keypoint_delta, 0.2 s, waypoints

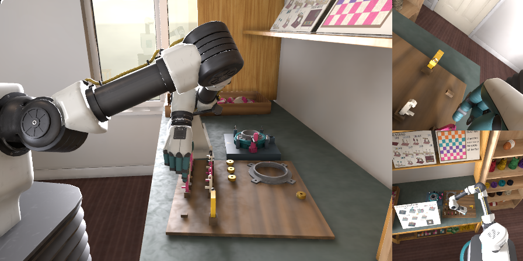R -36 394 715, 0 100 0, -9 0 -100, 9, tips 15 30 124, 15 64 126, 7 43 74, -10 40 66, -22 39 60. Base. Camera 477, -1 34 94, 100 2 0

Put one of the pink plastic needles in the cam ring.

R501501501500499505499499496t500500500i501500500m500500500l500500500 B500500500
